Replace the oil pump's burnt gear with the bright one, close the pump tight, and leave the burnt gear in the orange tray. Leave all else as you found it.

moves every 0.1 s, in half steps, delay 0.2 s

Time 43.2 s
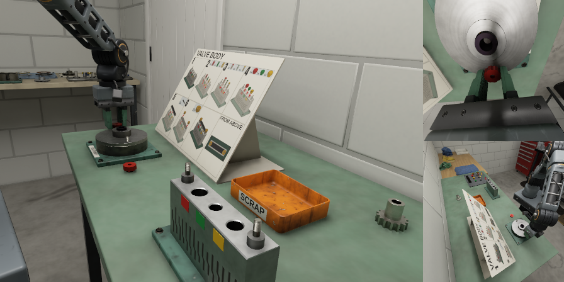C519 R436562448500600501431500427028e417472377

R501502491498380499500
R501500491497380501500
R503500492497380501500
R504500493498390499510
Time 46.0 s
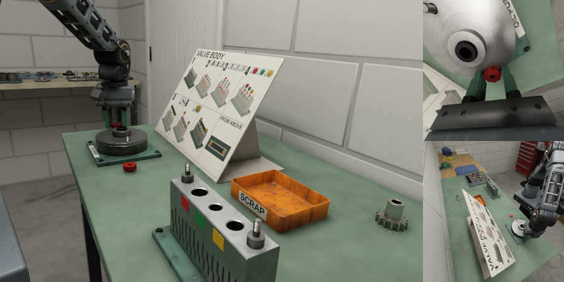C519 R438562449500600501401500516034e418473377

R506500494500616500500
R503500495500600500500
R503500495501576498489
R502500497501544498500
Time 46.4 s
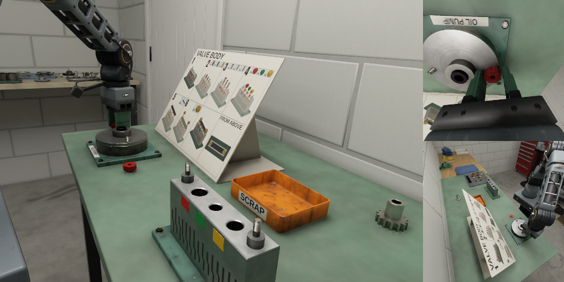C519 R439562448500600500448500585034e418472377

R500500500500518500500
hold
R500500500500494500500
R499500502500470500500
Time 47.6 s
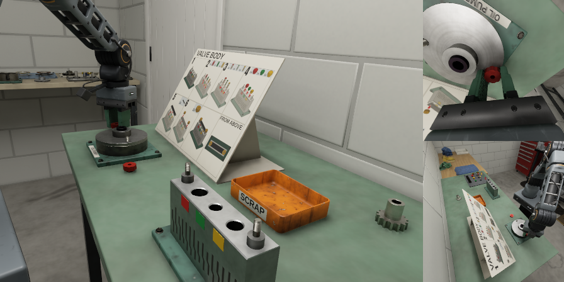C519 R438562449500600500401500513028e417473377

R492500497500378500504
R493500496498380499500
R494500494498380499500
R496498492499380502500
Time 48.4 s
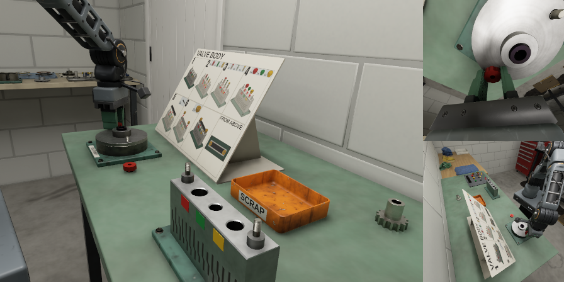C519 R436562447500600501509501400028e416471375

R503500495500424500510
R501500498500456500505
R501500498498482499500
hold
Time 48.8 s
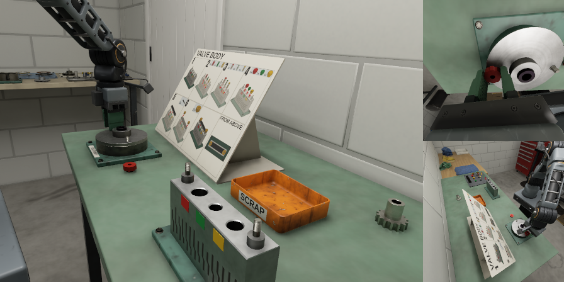C519 R436562446500600501568501427028e417470375

R500500500500504500500
R499500502500530500500
R498500503500560500500
R497500505500588500500
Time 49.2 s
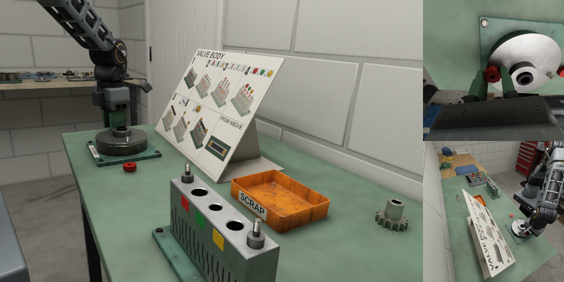C519 R436562446500600501568501427033e416471375

R497500508500608500500
R499500509500618500500
R500500507500622500500
R503498507500622500500
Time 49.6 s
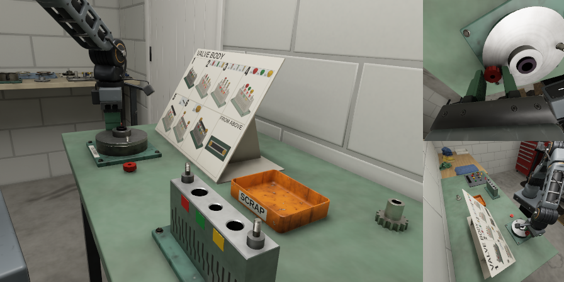C519 R436562447500600500507500400033e416471376

R506498506502620501500
R506500506501620498500
R507500504500620500500
R508500503500620500500
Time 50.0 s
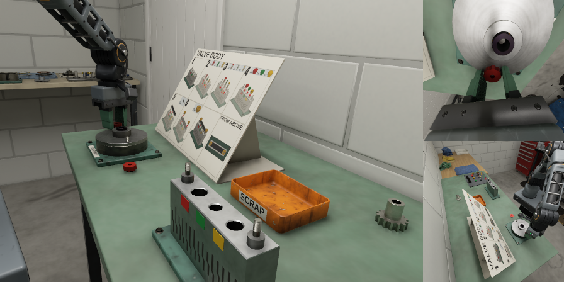C519 R436562449500600501426500433033e417472377

R509500501500622500500
R508500498501622498500
R507500497501620498500
R508500496502620501500
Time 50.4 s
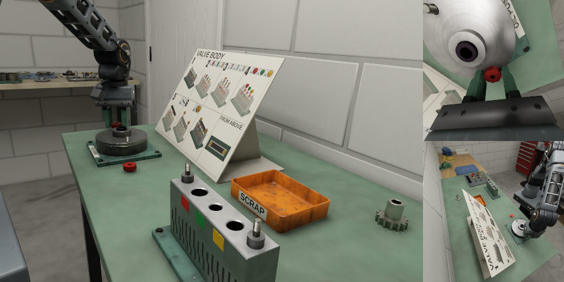C519 R438562449500600500401500516033e418473377

R506500494502618501500
R504500493500600500500
R501500496500576500489
R501500498500544500500
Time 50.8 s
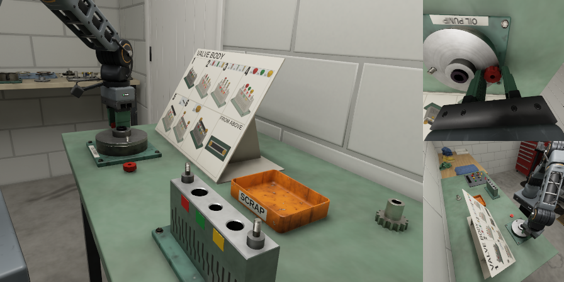C519 R439562448500600500448499586033e418472377

R501500498500518500500
hold
hold
hold
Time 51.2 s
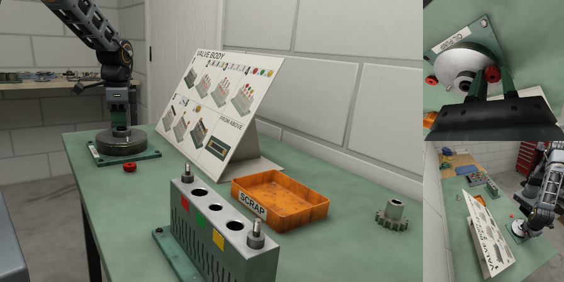C519 R439562448500600500474500597028e418472376

R500500500500498500493
hold
R500500500500500500504
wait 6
R499500502500472500500
R498500503500440500500
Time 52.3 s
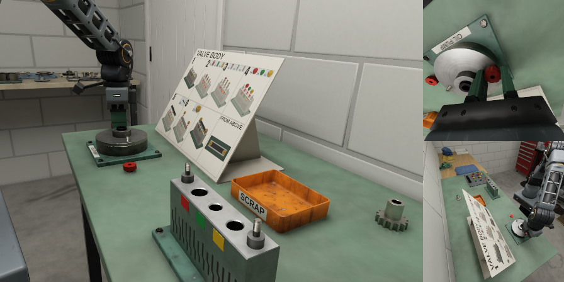C519 R439562448500600500474500597028e418472376

R497500505500410500500
R494500506500390500500
R494500506500382500500
R492500504500380500500
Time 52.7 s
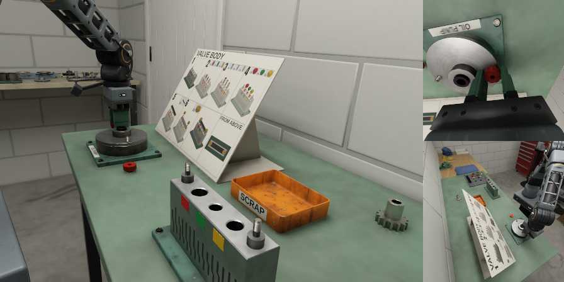C519 R439562448500600500431500572028e418473377

R492500502500378500500
R491500499498378499500
R492500497498380499500
R492500497500380500500
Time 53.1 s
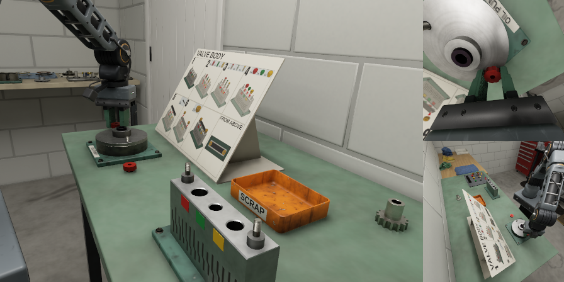C519 R437562449500600501400500491028e417472377

R493500496499380502500
R494500494499378502500
R496500492498378499500
R498500492498380499500
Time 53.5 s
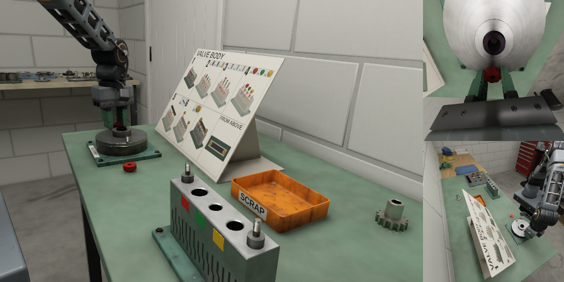C519 R436562448500600501445500417028e417472376

R500500493499380502500
R501500491499382502500
R502500494498400499500
R503500495498424499510
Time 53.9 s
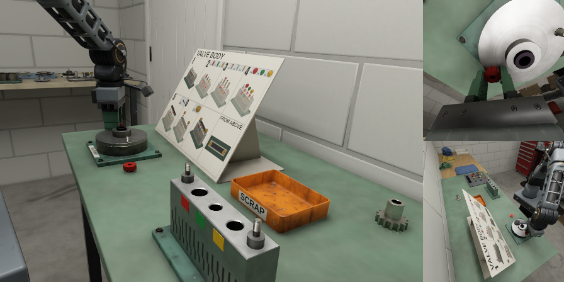C519 R436562447500600501530501405028e416471375

R501500498500456500505
R501500498500482500500
hold
R500498500500504500500
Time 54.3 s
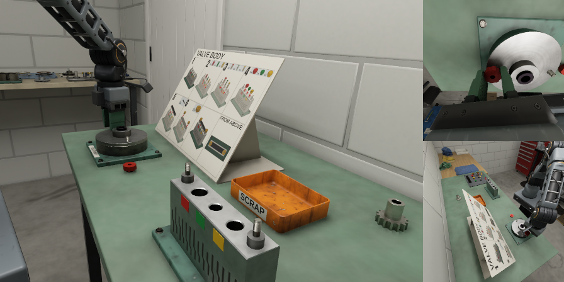C519 R436562446500600501570501429031e417470375

R499498502500528500500
R498500503500558500500
R497500505500588500500
R497500508500610500500
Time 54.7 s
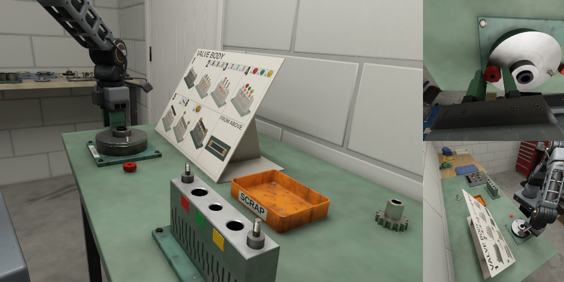C519 R436562446500600501560501420033e416471375

R499500509500620500500
R502502508500622500500
R503500507500620500500
R504498505501620498500
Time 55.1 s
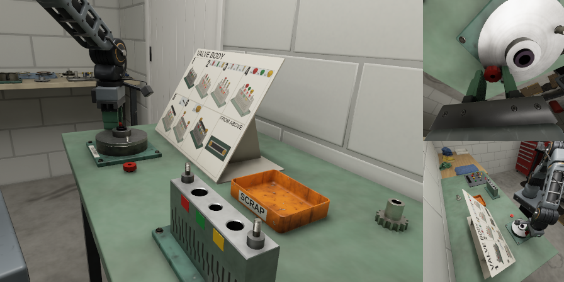C519 R436562448500600500484500401033e416472376

R506500506501620498500
R507500504502620501500
R508500503502622501500
R509500501500622500500
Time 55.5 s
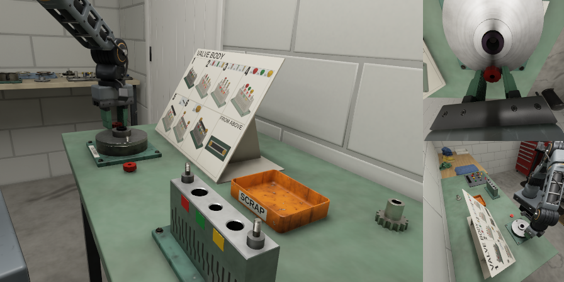C519 R436562449500600500413500450033e417472377

R508500498500620500500
R509500497500620500500
R508500496500622500500
R505500496500618500500
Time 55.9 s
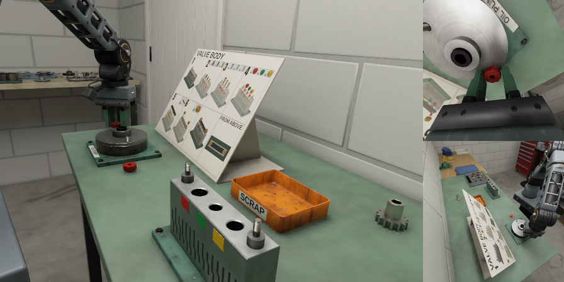C519 R438562449500600500407500537033e418473377

R503500495501600498500
R502500494501576498489
R501500496500544500500
R501500498500516500500
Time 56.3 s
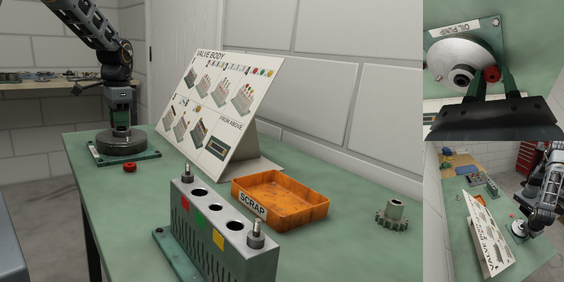C519 R439562448500600500461500592033e418472376

hold
R500500500500496500500
R499500502500472500500
R499500504500442500493
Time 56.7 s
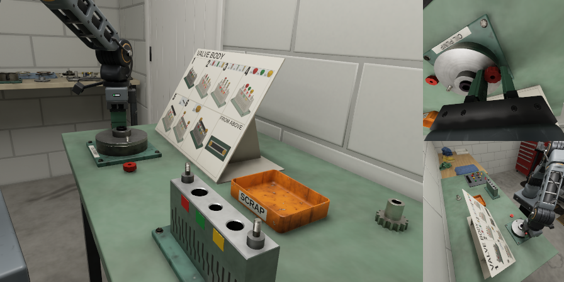C519 R439562448500600500473500596028e418472376

R497500505500412500500
R496500507500390500500
R494498506499380502500
R492498504499380502500
